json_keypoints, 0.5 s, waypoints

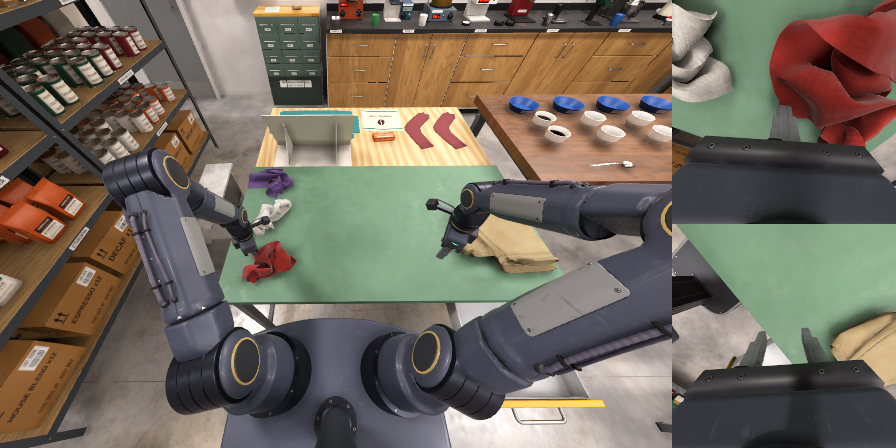R 371 -322 1001, 0 0 -100, 88 -47 0, 50. L 455 316 814, -2 -1 -100, -89 -45 2, 0. Base. Head 0 55. Camera 45 0 1591, 57 0 -82, 0 -100 0
{"right": {"points": [371.1, -321.5, 1121.1, 340.5, -305.4, 1001.1, 401.9, -338.3, 1001.2]}, "left": {"points": [457.3, 317.8, 933.6, 445.7, 311.9, 813.9, 463.6, 320.8, 813.4]}, "base": [0.0, 0.0, 0.000], "head": [0.000, 0.960]}

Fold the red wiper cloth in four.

{"right": {"points": [370.9, -321.4, 1121.2, 340.4, -305.4, 1001.1, 401.8, -338.3, 1001.3]}, "left": {"points": [455.2, 316.5, 942.8, 436.8, 307.3, 823.3, 468.1, 323.0, 822.4]}}
